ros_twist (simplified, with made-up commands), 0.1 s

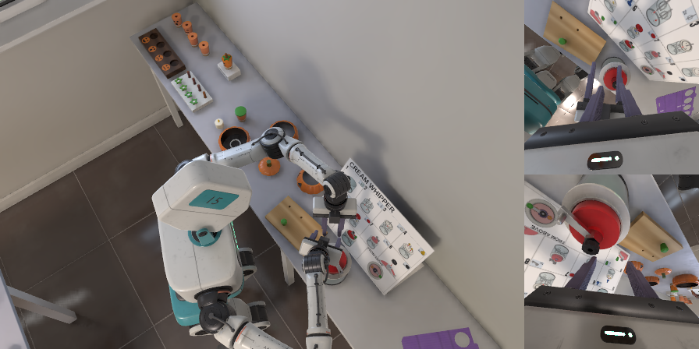R 453 -35 980, 35 52 -78, -82 57 1, 71. L 458 -53 1092, -5 -18 -98, 95 -31 1, 36. Base. Camera 227 -503 2479, 4 46 -89, 97 -24 -8

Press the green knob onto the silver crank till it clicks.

right_twist: {linear: {x: -0.133, y: 0.185, z: -0.051}, angular: {x: -0.23, y: 0.19, z: -0.08}}
right_gripper: {position: 0.044}
left_twist: {linear: {x: -0.001, y: 0.042, z: 0.070}, angular: {x: -0.15, y: 0.04, z: 0.72}}
left_gripper: {position: 0.036}
cmd_vel: {linear: {x: 0.000, y: 0.000}, angular: {z: 0.00}}
